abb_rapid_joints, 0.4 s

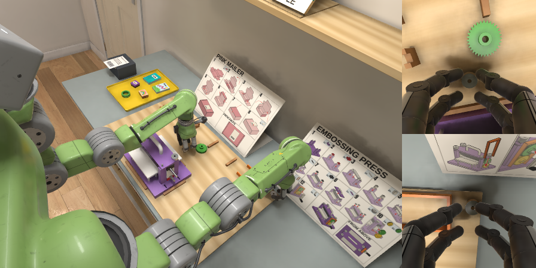R joints -1 47 34 10 146 106 -126, 697 -184 56, 6 0 -100, 7 -100 1, 17, tips 18 -16 146, 18 16 146, -18 16 146, -18 -16 146. L joints -1 -4 75 34 44 -125 120, 565 188 49, 7 0 -100, -26 -96 -2, 16, tips 19 16 147, 18 -16 147, -18 -16 147, -18 16 146. Torso joints 661. Base. Camera 116 -341 895, 47 47 -74, 77 -63 9
T_ROB_R: MoveAbsJ [-1.3,46.8,34.0,10.0,146.3,105.9,-126.3], vmax, fine, tool0;
T_ROB_R: g_MoveTo 16.9;
T_ROB_R: Set_thumb [18.3,-16.5,146.3];
T_ROB_R: Set_index [18.4,16.4,146.2];
T_ROB_R: Set_middle [-18.4,15.9,146.3];
T_ROB_R: Set_ring [-18.4,-16.0,146.1];
T_ROB_L: MoveAbsJ [-1.1,-3.8,74.5,34.1,44.0,-125.3,119.9], vmax, fine, tool0;
T_ROB_L: g_MoveTo 15.8;
T_ROB_L: Set_thumb [18.6,16.0,146.6];
T_ROB_L: Set_index [18.4,-15.7,146.6];
T_ROB_L: Set_middle [-18.4,-15.9,146.8];
T_ROB_L: Set_ring [-18.4,15.9,146.4];
Set_torso [661.5];
Set_base [0.0,0.0,0.0];

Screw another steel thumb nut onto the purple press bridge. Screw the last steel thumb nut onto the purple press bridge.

T_ROB_R: MoveAbsJ [-0.8,51.0,28.6,9.0,148.3,101.9,-135.7], vmax, fine, tool0;
T_ROB_R: g_MoveTo 17.2;
T_ROB_R: Set_thumb [18.3,-16.6,146.3];
T_ROB_R: Set_index [18.4,16.7,146.0];
T_ROB_R: Set_middle [-18.4,16.2,146.4];
T_ROB_R: Set_ring [-18.4,-16.3,146.2];
T_ROB_L: MoveAbsJ [-1.1,-3.8,74.5,34.1,44.1,-125.4,119.9], vmax, fine, tool0;
T_ROB_L: g_MoveTo 16.2;
T_ROB_L: Set_thumb [18.6,16.2,146.6];
T_ROB_L: Set_index [18.4,-16.3,147.0];
T_ROB_L: Set_middle [-18.4,-16.2,146.9];
T_ROB_L: Set_ring [-18.4,16.8,146.7];
Set_base [0.0,-0.1,0.0];
